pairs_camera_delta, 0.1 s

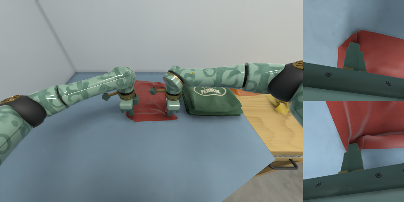R 90 62 556, 1 70 72, 0 -72 70, 0. L -102 60 555, 0 70 72, 0 -72 70, 0. Base. Head 0 46. Camera 1290, 0 -70 -72

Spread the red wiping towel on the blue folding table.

R: position x=-2 y=+3 z=+5 rotation rx=+0.2 ry=-0.1 rz=+0.0 | L: position x=+0 y=+4 z=+5 rotation rx=+0.0 ry=+0.1 rz=+0.0 | base forward=+0 left=+0 turn_left=+0.0 | head pan=+0.0 tilt=-0.1
